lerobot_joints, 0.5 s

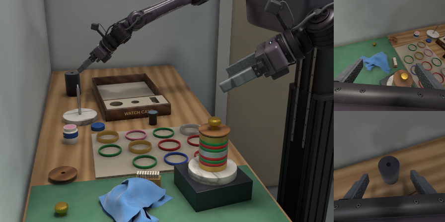R joints 2 68 -20 82 -15 -28 -93, 565 -585 123, 67 -36 -65, -47 -88 0, 88. L joints -20 47 43 122 -74 2 -123, 458 331 323, 67 -51 -54, -61 -79 -1, 110. Torso joints 822. Base. Camera 922 1054 587, -37 -85 -37, -91 40 0
{"right_j1.pos": 2.1, "right_j2.pos": 67.6, "right_j3.pos": -19.9, "right_j4.pos": 82.2, "right_j5.pos": -15.3, "right_j6.pos": -28.5, "right_j7.pos": -92.7, "right_grip.pos": 80, "left_j1.pos": -19.6, "left_j2.pos": 46.9, "left_j3.pos": 43.4, "left_j4.pos": 122.2, "left_j5.pos": -74.0, "left_j6.pos": 2.2, "left_j7.pos": -122.7, "left_grip.pos": 100, "t1.pos": 821.7, "forward.pos": 0.0, "left.pos": 0.0, "turn_left.pos": 0.0}

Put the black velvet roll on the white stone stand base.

{"right_j1.pos": 13.1, "right_j2.pos": 58.6, "right_j3.pos": -25.4, "right_j4.pos": 68.2, "right_j5.pos": -13.7, "right_j6.pos": -24.5, "right_j7.pos": -102.2, "right_grip.pos": 80, "left_j1.pos": -19.6, "left_j2.pos": 46.9, "left_j3.pos": 43.3, "left_j4.pos": 122.2, "left_j5.pos": -73.9, "left_j6.pos": 2.2, "left_j7.pos": -122.7, "left_grip.pos": 100, "t1.pos": 821.8, "forward.pos": 0.0, "left.pos": 0.0, "turn_left.pos": 0.0}
